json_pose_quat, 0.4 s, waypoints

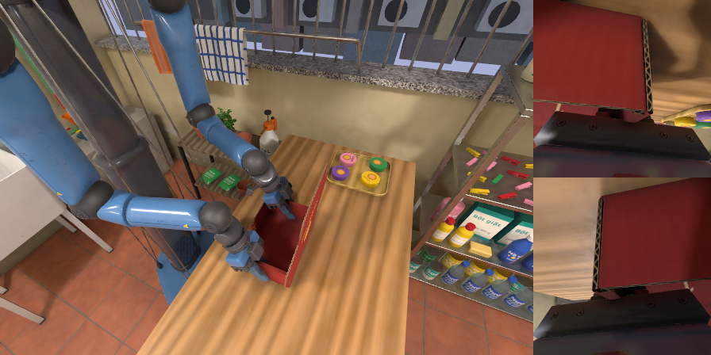R 483 -143 924, 52 -3 -85, -1 100 -4, 16. L 484 78 924, 52 3 -85, 1 100 4, 17. Base. Camera 631 -379 1574, -32 63 -71, 91 41 -5
{"right": {"position": [0.483, -0.143, 0.924], "rotation": [0.272, -0.011, 0.962, -0.020], "gripper": 0.016}, "left": {"position": [0.484, 0.078, 0.924], "rotation": [0.271, 0.011, 0.962, 0.017], "gripper": 0.017}, "base": [0.000, 0.000, 0.000]}

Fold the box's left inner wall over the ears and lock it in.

{"right": {"position": [0.488, -0.144, 0.916], "rotation": [0.274, -0.006, 0.962, -0.019], "gripper": 0.050}, "left": {"position": [0.490, 0.079, 0.914], "rotation": [0.272, 0.006, 0.962, 0.016], "gripper": 0.050}}
